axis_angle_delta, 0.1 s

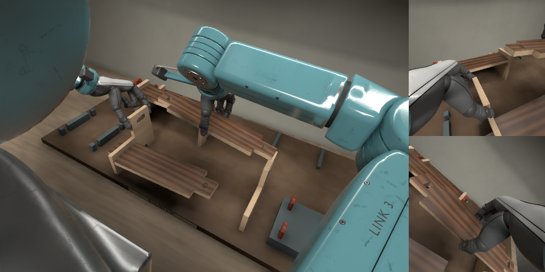R 497 -34 196, 2 2 -100, 100 -1 2, 58, tips 20 6 125, 21 79 126, 4 79 127. L 487 185 122, 0 -61 -80, -100 0 0, 46, tips 16 -4 125, 16 -84 125, 7 -45 62. Camera 67 -211 547, 69 32 -65, 48 -87 8

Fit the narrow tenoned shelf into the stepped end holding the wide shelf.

right position: -1.6 2.1 -2.0; rotation: 0.65 0.53 -0.54 0.5; gripper: 4.3; thumb: 0.0 3.1 -0.4; index: -0.1 -2.1 -0.4; middle: 0.0 -1.2 -0.2
left position: 0.0 0.1 -0.7; rotation: 0.77 0.63 -0.08 0.5; gripper: 3.1; thumb: -0.4 -3.0 -0.3; index: 0.2 2.8 -0.5; middle: 0.0 0.0 0.0
